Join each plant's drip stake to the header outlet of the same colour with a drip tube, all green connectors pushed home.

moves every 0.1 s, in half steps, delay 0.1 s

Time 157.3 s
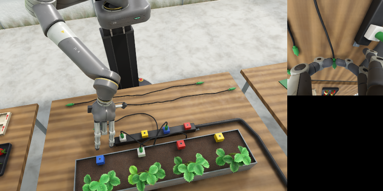C551 R438689355472595485532495405006t500482657i530593677m500511660r470593677e398574427

Re536452490
Rt500508496m500483489e535458491
Rm500484489e535462491
Rt500507497m500485490e536462493
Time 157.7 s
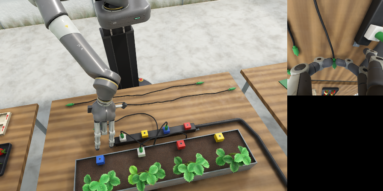C551 R438689355472595485532494405006t500482657i530594677m500511660r470594677e405564424

Rt500508496m500483489e539464493
Rt500507497m500485490e540466495
R500494500e537466497
R500474500
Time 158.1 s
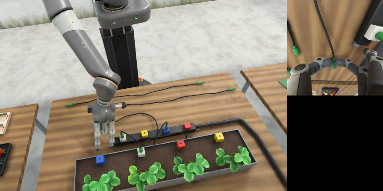C551 R438689355472595485532494405006t500482657i530594677m500511660r470594677e414556423

R500450500499502498500
R498434501496506493500
R497430503493512485500
R498440501489516478500t500508496m500483489
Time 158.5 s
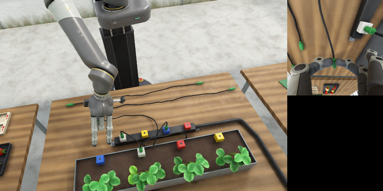C551 R438678355475596484528491405006t500482657i530594677m500511660r470594677e415547427

R496454501486518475500t500510495i500500499m500480487r500500499
R497460500485520473500t500512494m500478484
R497460500485520473500t500511494m500479485
R498458501486520475500t500512494m500478484
